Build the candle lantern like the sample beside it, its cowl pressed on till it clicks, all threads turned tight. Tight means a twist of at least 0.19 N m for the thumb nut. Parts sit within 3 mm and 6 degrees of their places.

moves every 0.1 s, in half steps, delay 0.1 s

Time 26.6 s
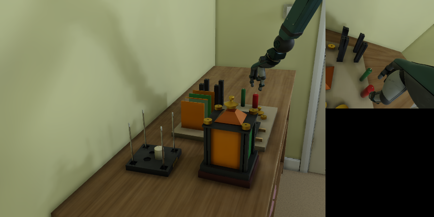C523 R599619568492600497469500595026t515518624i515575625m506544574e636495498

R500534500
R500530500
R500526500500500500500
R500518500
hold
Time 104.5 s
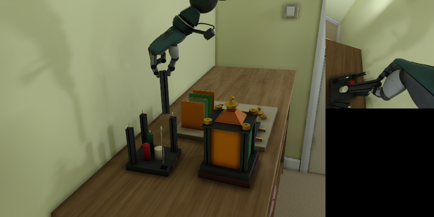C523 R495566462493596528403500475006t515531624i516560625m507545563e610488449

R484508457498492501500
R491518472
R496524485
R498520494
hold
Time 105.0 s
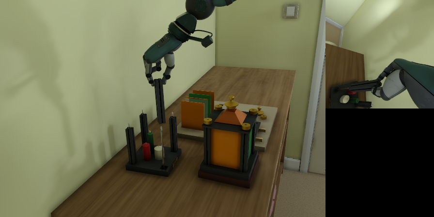C523 R493570456492596527404500472006t515531624i516560625m507545563e608490447

hold
hold
hold
hold
hold
hold
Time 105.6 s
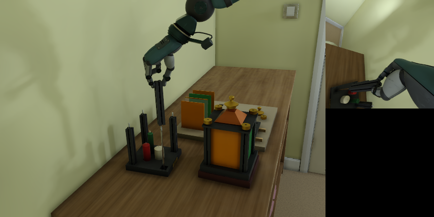C523 R493571456492596527404500472006t515531624i516560625m507545563e607490447

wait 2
R500502500501498502500
R500506500
R501508502
R501510502501500502500
R500510500
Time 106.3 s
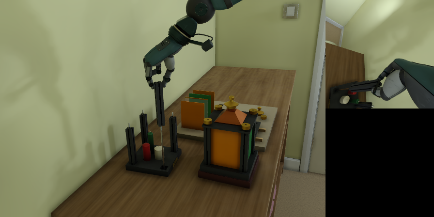C523 R493572456491596528404499471006t515531624i516560625m507545563e607490447

R500508500
R502510499500500500500
R502510499
R500510500
R500508500
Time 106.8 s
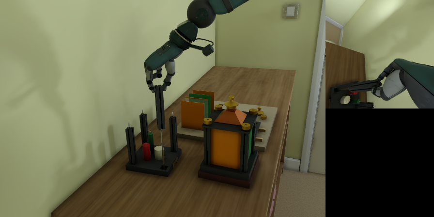C523 R493575456490596528404498471006t515531624i516560625m507545563e607491447

R500506500
hold
R500500500
Rt502513497
hold
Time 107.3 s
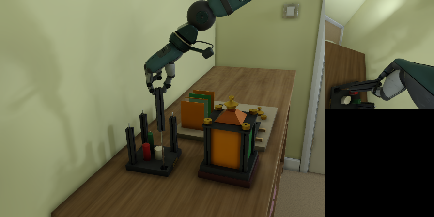C523 R493576456490596528404498471007t515531624i516560625m507545563e606491447

hold
R501520502497504500500
R501540502493508498500
R500548503488516497500
R497542502482522496500
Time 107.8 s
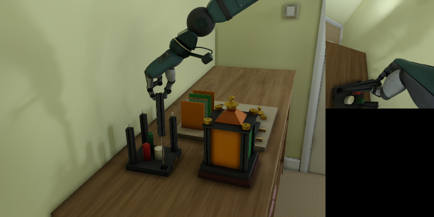C523 R493583456493597524403499477006t516531624i516560625m507545563e604493448

R498540504479526496500
R498540504478528497500
R499540506479528499500
R501540504480528500500
R501538504478528501500
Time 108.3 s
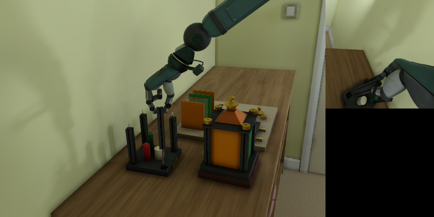C523 R493593456499600506400499502006t516531624i516560625m507545563e599498449

R500538503478528501500
R501540504480528503500
R501540504480528503500
R502538503481528505500
R502536503482524506500
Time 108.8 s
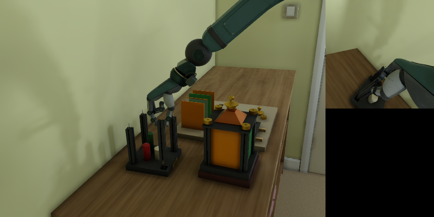C523 R493604457496599488404500528006t516531624i516560625m507545563e596502451

R501534502488516504500
R501530502494510502500
R500522500
R500516500
R500508500500500500500
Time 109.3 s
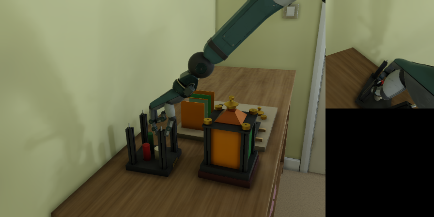C523 R493611457493598482407500536006t516531624i516560625m507545563e593505451

R500502500
hold
Rt502513496i501489497
hold
hold
Rt501507498i501494498
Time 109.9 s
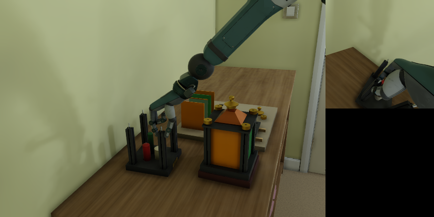C523 R493611457493598482407500536006t516531624i515561626m507545563e593505451

Rt500499500i501500500
Rt500498500i500502500
Rt500496500i500504500
Rt500493500i500508500m500500502
Rt500493500i500508500m500497504
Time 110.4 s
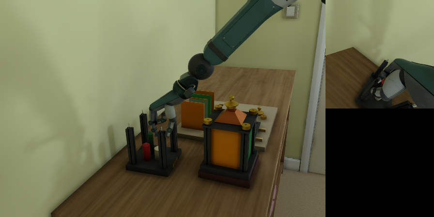C523 R493611457493598482407500536013t516527624i516565626m507545563e593505451

Rt500496500i500505500m500499509
Rm499500508
R500496500t499501500i499500500m499501506
R500486500m500501503
R500476500m500500502
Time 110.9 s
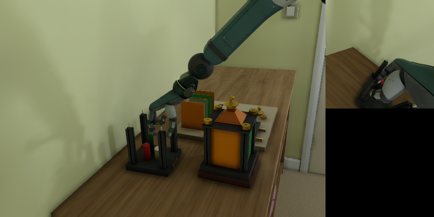C523 R493610457493598482407500536018t515523624i515570626m506543573e594504451

R502474499
R504466502t500502499i500496499
R509450506502500499500t501507499i501492499m500500499
R530448520503498498500t500502500i500497500m500500501
R559460538508498497500t501505499i501494499m500500499
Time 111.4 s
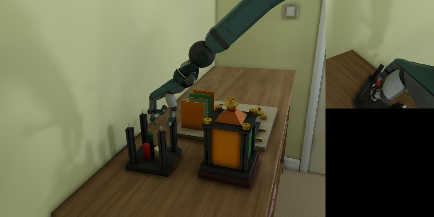C523 R496600459493598483406500535011t515528624i516565625m506543573e599498451

R579472551511496494500t500499501i500501501m500500501
R585474556512496496500t500502500i500496499
R585476556512496496500t499498501i499502501
R586478557512496493500
R586476557512496493500t500499500
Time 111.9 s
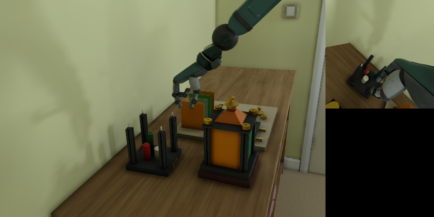C523 R518593473497600493405499532012t515528624i515565626m506543574e615486455

R588476559514498495500i500501500
R588476559512500496500
R588478559511500494500
R586478560512500493500
R587478562514500495500
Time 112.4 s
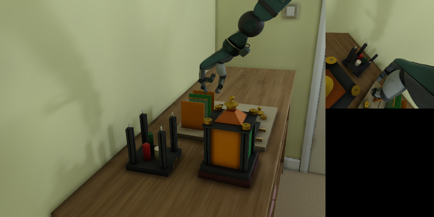C523 R540587488501600504405500531012t515527624i515566626m506543574e631477455

R589476560514502495500
R589476560512504493500
R589476560512504493500
R589478560514506495500
R589478560512506496500
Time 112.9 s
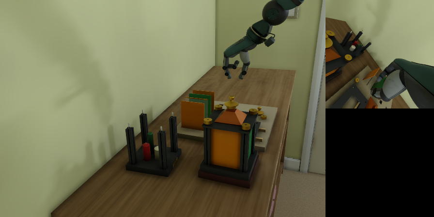C523 R563581503505599516406499534012t515527624i515566626m506543574e647473452

R587476562512508493500
R589476563512510493500
R590476562512510493500
R590478562512512493500
R586478560512512493500
